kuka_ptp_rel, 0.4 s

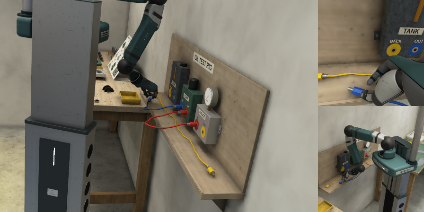R joints 54 78 128 -74 53, 316 -293 35, 59 0 -81, -7 -100 -4, 7, tips 15 31 124, 15 63 125, 7 43 74. Torso joints 938. Base. Camera -1409 -560 584, 94 12 -32, 17 -98 13

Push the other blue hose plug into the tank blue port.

PTP_REL {A1 0.28, A2 1.31, A3 -1.96, A4 0.87, A5 -0.60}
GRIP(6.9)
